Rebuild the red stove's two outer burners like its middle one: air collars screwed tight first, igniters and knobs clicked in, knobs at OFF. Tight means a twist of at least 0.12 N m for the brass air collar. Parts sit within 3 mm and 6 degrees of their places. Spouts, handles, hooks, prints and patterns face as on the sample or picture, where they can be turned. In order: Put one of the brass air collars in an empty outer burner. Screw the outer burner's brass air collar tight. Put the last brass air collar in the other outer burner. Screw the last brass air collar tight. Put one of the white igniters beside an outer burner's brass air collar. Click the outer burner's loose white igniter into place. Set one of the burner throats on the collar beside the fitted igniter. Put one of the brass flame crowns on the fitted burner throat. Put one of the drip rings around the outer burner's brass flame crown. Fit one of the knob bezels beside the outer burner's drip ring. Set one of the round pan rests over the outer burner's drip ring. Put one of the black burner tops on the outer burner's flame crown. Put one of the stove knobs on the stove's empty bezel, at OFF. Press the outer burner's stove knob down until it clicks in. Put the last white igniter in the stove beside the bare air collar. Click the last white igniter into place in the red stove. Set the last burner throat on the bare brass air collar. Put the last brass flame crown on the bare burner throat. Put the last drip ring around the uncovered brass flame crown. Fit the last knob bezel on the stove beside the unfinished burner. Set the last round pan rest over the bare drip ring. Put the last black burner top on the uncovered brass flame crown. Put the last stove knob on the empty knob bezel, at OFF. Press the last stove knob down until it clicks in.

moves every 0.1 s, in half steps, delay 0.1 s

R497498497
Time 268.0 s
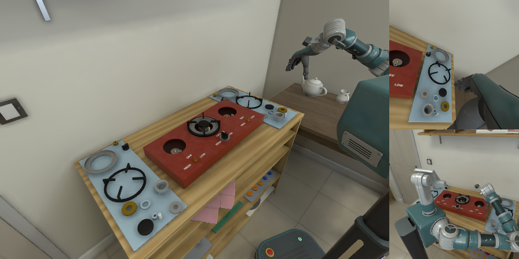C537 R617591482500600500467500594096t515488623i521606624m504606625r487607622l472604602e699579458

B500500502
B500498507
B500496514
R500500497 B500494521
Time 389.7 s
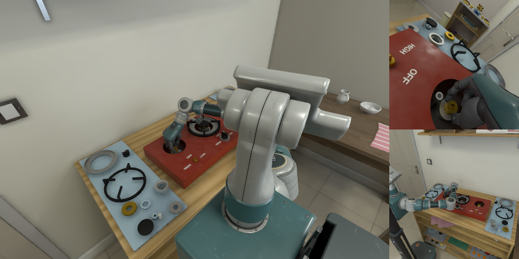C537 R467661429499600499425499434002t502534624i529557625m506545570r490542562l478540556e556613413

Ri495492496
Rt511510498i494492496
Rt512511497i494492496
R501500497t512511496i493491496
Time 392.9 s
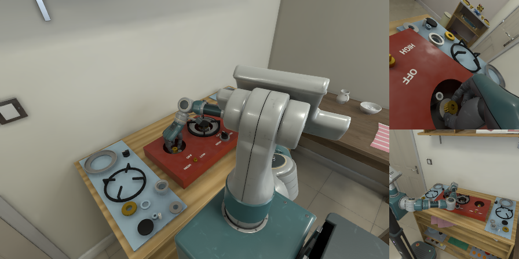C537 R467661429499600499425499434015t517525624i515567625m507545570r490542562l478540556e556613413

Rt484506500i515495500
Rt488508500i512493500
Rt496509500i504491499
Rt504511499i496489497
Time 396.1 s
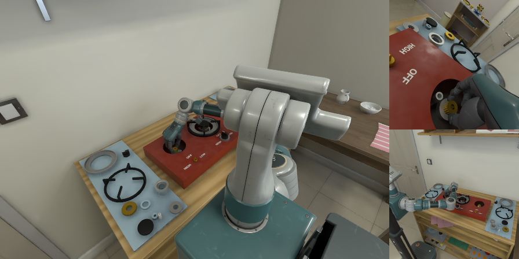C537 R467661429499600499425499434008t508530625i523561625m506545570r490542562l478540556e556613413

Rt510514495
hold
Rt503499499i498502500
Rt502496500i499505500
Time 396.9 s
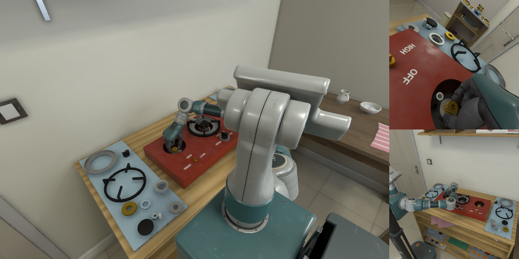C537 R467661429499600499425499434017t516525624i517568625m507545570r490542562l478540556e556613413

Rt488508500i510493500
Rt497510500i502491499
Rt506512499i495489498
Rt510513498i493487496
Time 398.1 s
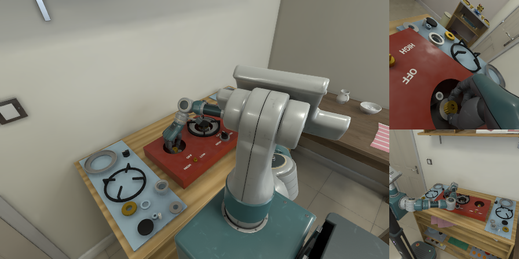C537 R467661429499600499425499434009t509529625i521562625m506545570r490542562l478540556e556613413

hold
Rt503500499i498501500
Rt502497500i498504500
Rt501497500i499505500
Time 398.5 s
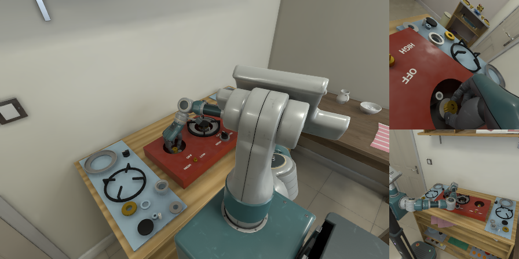C537 R467661429499600499425499434011t516528624i516564625m507545570r490542562l478540556e556613413

Rt497498500i504503500
Rt489500500i510500500
Rt484505500i514495500
Rt486507500i513493500
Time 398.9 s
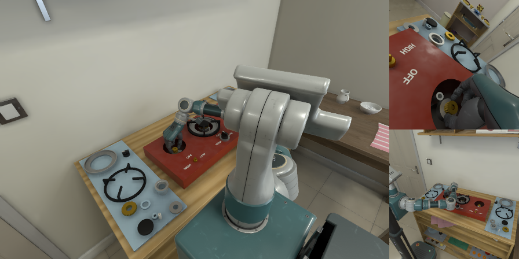C537 R467661429499600499425499434016t513525624i519568626m507545570r490542562l478540556e556613413

Rt494509499i505492499
Rt504511499i498490498
Rt509513498i493487496
Rt511509499i494491497
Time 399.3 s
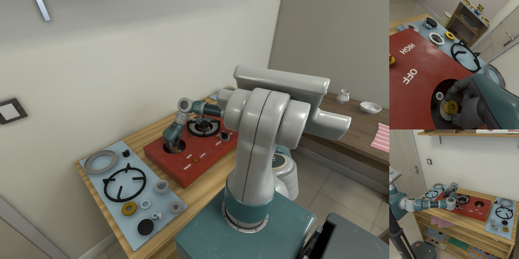C537 R467661429499600499425499434003t501533624i530558625m506545570r490542562l478540556e556613413

Rt511508499
Rt511508499i495492497
Rt512509498i495492497
Rt512510497i494492496
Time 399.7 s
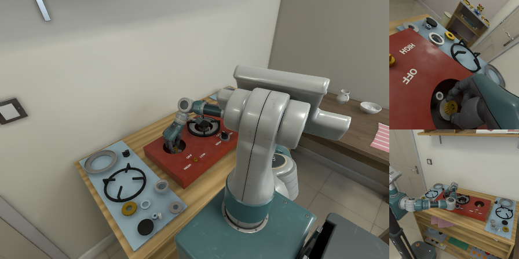C537 R467661429499600499425499434004t504532625i527559625m506545570r490542562l478540556e556613413

Rt512511496i493491496
Rt512512496i494490496
Ri495489496
Rt509514496
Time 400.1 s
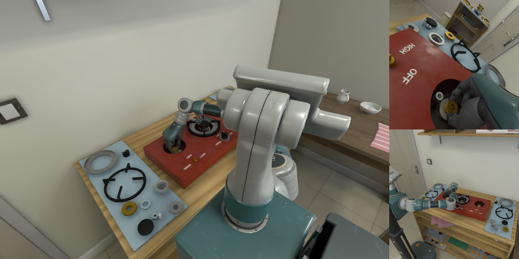C537 R467661429499600499425499434010t511529624i519562625m506545570r490542562l478540556e556613413

Rt504501499i498501500
Rt502498499i499503500
Rt502496499i500505500
Rt499497500i501503500
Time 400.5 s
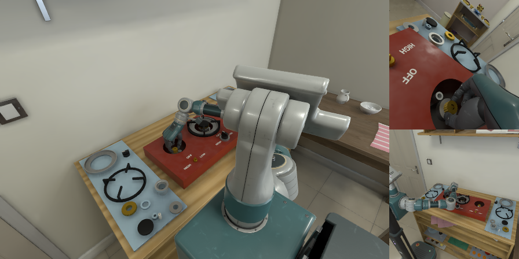C537 R467661429499600499425499434013t516527624i515565625m507545570r490542562l478540556e556613413

Rt492499500i507501500
Rt486503500i513497500
Rt484507500i514494500
Rt490508500i509493500
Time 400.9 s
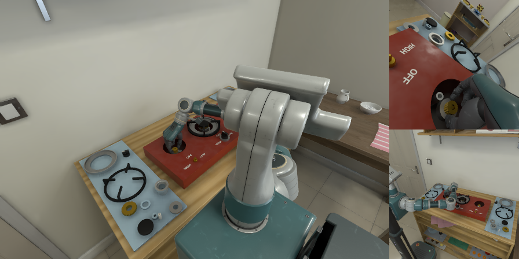C537 R467661429499600499425499434016t510525624i522567625m506545570r490542562l478540556e556613413

Rt500510500i501491499
Rt508513499i495488497
Rt510513498i493487496
Rt511508499i495491497
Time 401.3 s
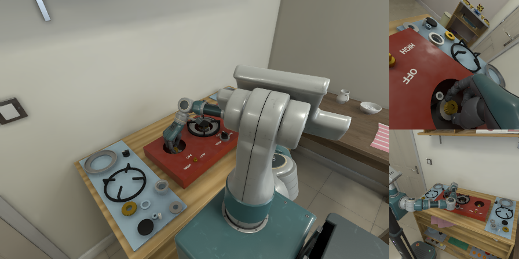C537 R467661429499600499425499434002t502534624i529558625m506545570r490542562l478540556e556613413

Rt511508499i495492497
Rt512508498i494492496
Rt512509497i493492496
Rt512510497i493491496
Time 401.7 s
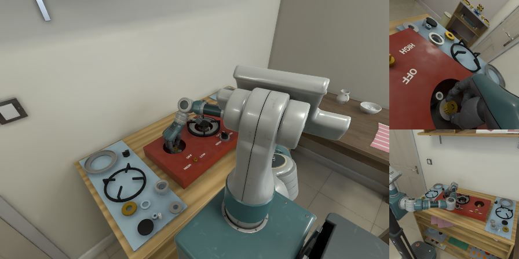C537 R467661429499600499425499434005t504532625i527559625m506545570r490542562l478540556e556613413

Rt512512496i494490496
Rt511513496i495489496
hold
Rt508515496
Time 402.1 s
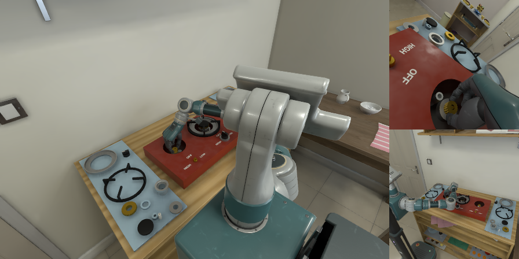C537 R467661429499600499425499434010t513528625i518563625m506545570r490542562l478540556e556613413

Rt503500499i499502500
Rt502497499i499505500
Rt500496499
Rt495498500i504502500
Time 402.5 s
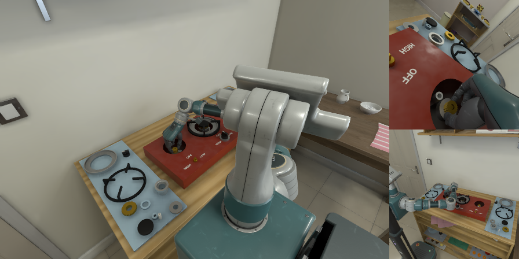C537 R467661429499600499425499434013t517527624i515566625m507545570r490542562l478540556e556613413

Rt488501500i511499500
Rt484506500i515495500
Rt488508500i512493500
Rt496509500i504492499
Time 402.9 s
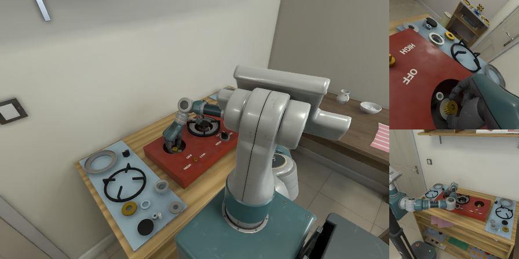C537 R467661429499600499425499434014t506527624i525566625m506545570r490542562l478540556e556613413

Rt505511500i497489498
Rt509513498i493487496
Rt511509499i494491497
R500500496t511508499
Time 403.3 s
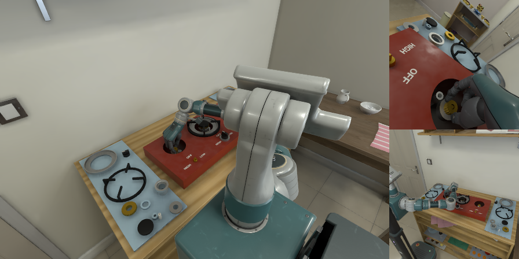C537 R467661429499600499425499434002t502534624i529557625m506545570r490542562l478540556e556613413

Ri495492497
Rt511510497i494492496
Rt512511496i494492496
Rt513511496i494491496
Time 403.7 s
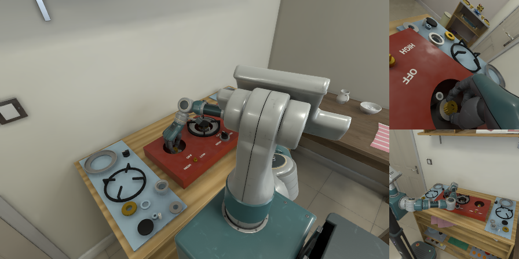C537 R467661429499600499425499434006t505531625i525559625m506545570r490542562l478540556e556613413

Rt512512496i495490496
Rt511513496i495489496
Rt510514496
Rt506513497i499489497
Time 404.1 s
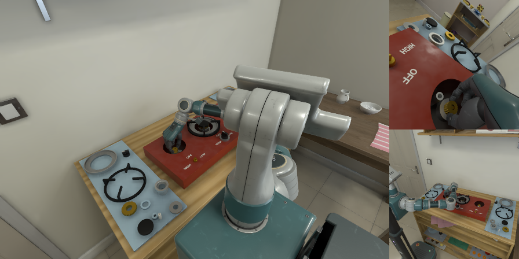C537 R467661429499600499425499434010t511528624i518562625m506545570r490542562l478540556e556613413

Rt506506498i500496499
Rt505498499i499503500
Rt506496500i499505500
Rt505497500
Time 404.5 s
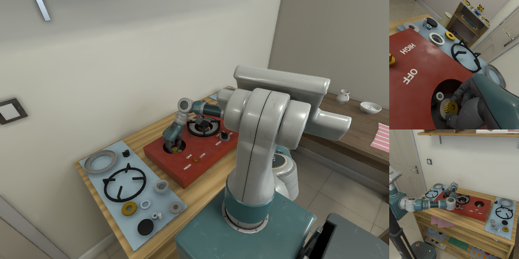C537 R467661429499600499425499434012t513527624i516564625m507545570r490542562l478540556e556613413

Rt501498500
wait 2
Rm500500501
Rt498501500i500501500m500500502r500499503l500500502
Rr500498504
Rt499500500i500501500m500500502r500499503
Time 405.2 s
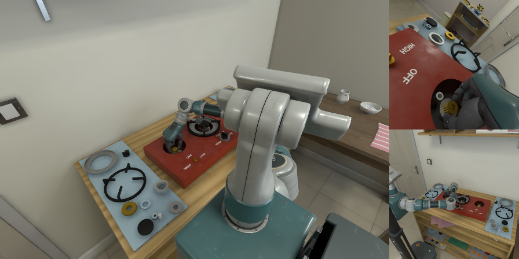C537 R467661429499600499425499434017t516524624i515568625m507545571r490541563l478540556e556613413

Rl500500501
R499498498t500499501m500500502
hold
Rm500499501l501499501
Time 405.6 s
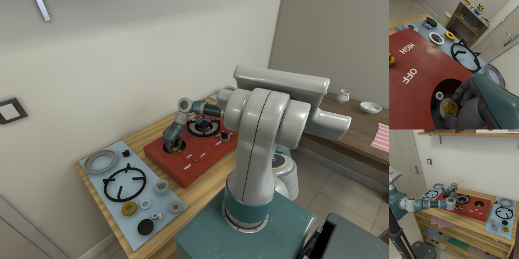C537 R467661429499600499425499434018t515524624i515569625m507545573r490540566l478540558e556613413

Rm500499501
hold
Rt500503500i500498500
Rt500506500i500496500
Rt500506500i500496500
Rt500506500i500495500
Rt500500499i500495500
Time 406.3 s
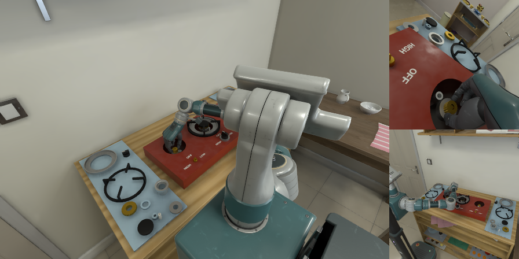C537 R467661429499600499425499434013t515527625i515566625m507544574r490540566l479539559e556613413

Rt501508498i501494499
Rt502525491i504478492m500500498r500500498l500500499
Rt505540482i507465482m500500497r500500497l500500497
Rt506545476i508460476m500500497
R501498497500506500500m500500497r500500497
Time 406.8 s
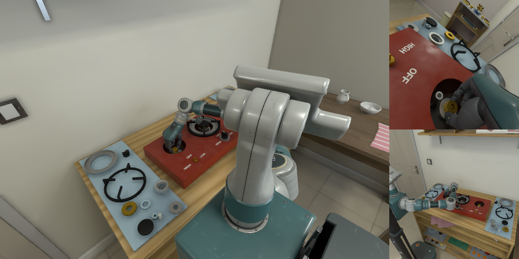C537 R467661429499600499425499434009t515529624i516563625m507544572r490540564l479539558e556613413

R501498497500512500500m500500497r500500497l501501498
R501498497501514502500m500500497l501501498
R498498497501512502500i508460477m500500497r500500497l501501498
R498498497500508500500t509543477m500500497l500500498
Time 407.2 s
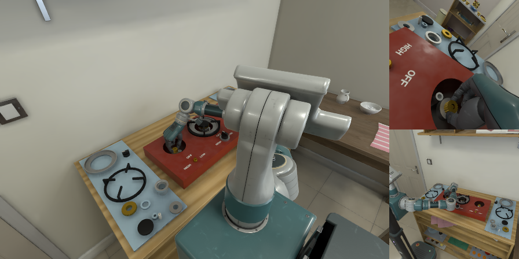C537 R467661429499600499421498439008t513531624i516563625m507544569r490540561l479540555e558613413

R499498498500506500500m500500497r500501497l500500498
R499498498502504499500
R499498498502504499500t510543477m500500497r500501498l500501498
hold
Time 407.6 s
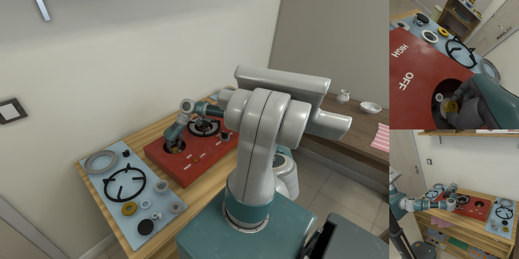C537 R467661429499600499418499443008t512531624i516564625m507544565r490541558l479540553e559613413

R499498498500502500500
R499498498500504500500t511543477m500501499r499501499
hold
R498498497500504500500
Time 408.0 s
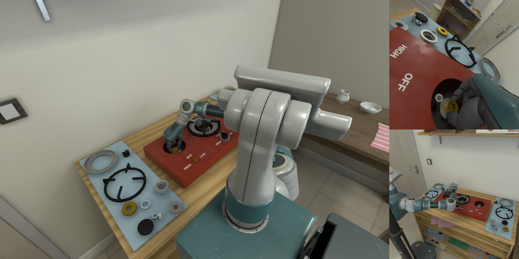C537 R467661429499600499417499444008t512531624i516564625m507544563r490541557l478541551e559613413

hold
R498498497500504500500
hold
R501498497501506502500
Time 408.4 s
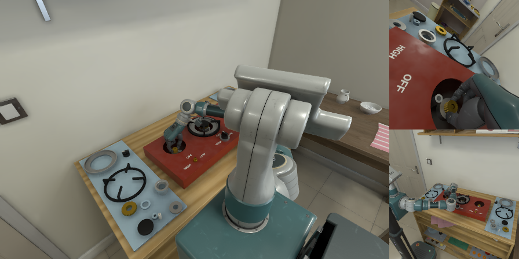C537 R467661429499600499416499446008t513530624i516563625m507545562r490542556l478541551e560613413

R499498498501508502500
R499498498500506500500
R499498498500504500500t512544476r500501499
hold
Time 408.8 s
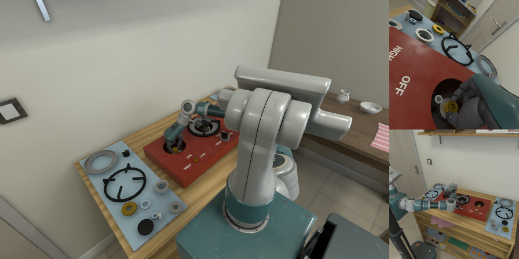C537 R467661429499600499414498449008t513531624i516564625m507545562r490542556l478541551e561613412

R498498497502504499500
R501498497500500500500
hold
hold
